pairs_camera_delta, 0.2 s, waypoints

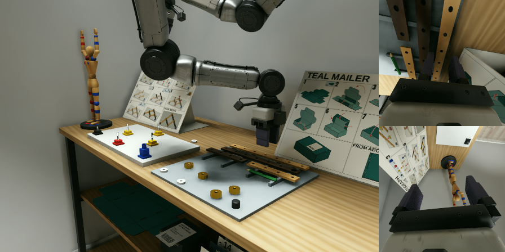R -128 -359 1139, -34 86 37, -50 16 -85, 94. L 233 43 881, 0 97 25, 76 -17 63, 34. Camera 336, -1 -97 -25

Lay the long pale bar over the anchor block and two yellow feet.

R: position x=+0 y=+0 z=+0 | L: position x=-1 y=+10 z=+3 grip=-3
